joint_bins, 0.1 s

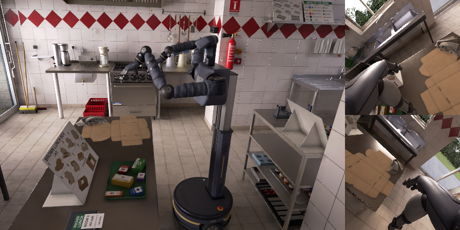R joints 36 131 -26 132 110 -44 24, 369 -385 1279, 3 1 -100, 100 2 3, 96, tips 15 -12 123, 21 106 124, 4 106 125, -13 106 122, -28 104 102. L joints 81 -2 -39 79 27 -114 42, 612 -3 1325, 1 0 -100, -100 1 -1, 96, tips 15 12 123, 21 -106 124, 4 -106 125, -13 -106 122, -28 -104 102. Torso joints 830. Base. Camera 725 1621 1740, -23 -90 -38, -97 23 3

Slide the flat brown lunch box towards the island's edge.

126 119 128 118 124 134 121 255 128 126 127 128 128 128 128 127 128 128 129 128 128 128 128 127 135 117 132 136 137 135 255 128 130 127 128 128 128 128 129 128 128 127 128 128 128 128 128 128 128 128
